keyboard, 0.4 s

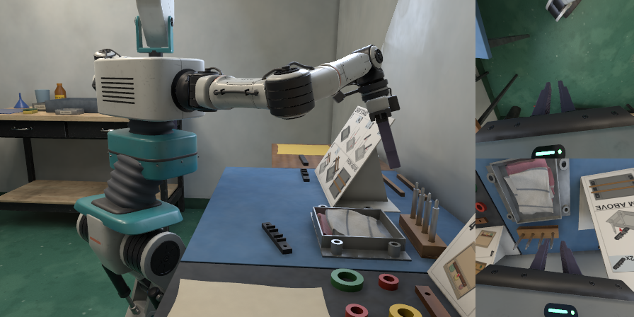R 390 210 881, 31 94 -11, 36 0 93, 29. L -281 250 1513, -5 97 24, -98 0 -18, 19. Base. Camera 1180, 0 23 97, 100 0 0

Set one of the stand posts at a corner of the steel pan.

R> d46 f24 s25
